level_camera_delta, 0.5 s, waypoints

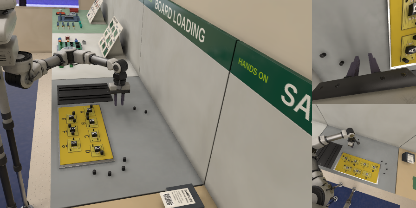R -142 810 1448, -1 100 -1, -96 -1 -30, 27. Base. Camera 1729, 4 48 88, 100 -9 0

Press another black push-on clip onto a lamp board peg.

R588520561501500499500 B500500500
